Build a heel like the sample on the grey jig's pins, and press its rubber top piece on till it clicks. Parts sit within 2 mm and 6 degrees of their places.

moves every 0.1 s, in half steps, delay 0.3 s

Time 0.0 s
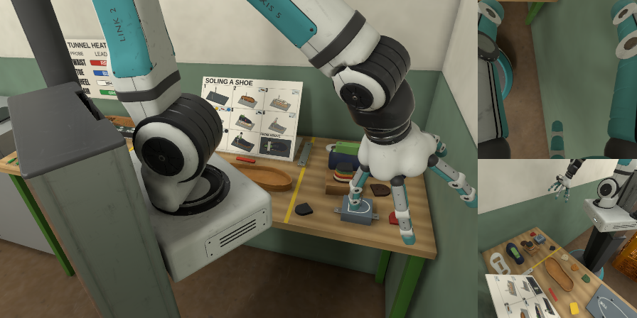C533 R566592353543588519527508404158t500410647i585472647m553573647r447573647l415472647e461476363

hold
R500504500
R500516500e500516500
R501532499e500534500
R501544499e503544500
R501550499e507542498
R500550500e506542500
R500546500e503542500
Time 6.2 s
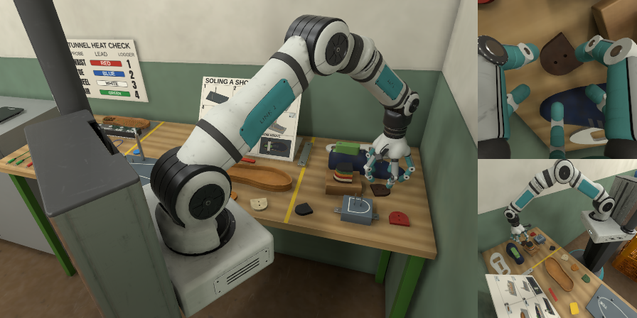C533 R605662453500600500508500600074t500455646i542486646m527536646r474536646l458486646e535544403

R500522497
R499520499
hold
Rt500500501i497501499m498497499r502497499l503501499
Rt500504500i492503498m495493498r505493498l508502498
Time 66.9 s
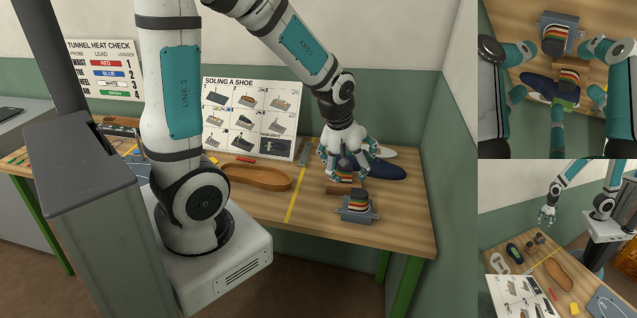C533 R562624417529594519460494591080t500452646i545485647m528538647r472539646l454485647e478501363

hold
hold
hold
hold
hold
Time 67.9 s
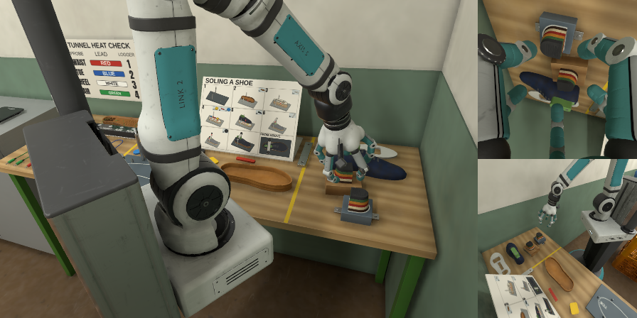C533 R562623417529594519460494591080t500452646i546485647m528538647r472539646l454485647e477501362

done
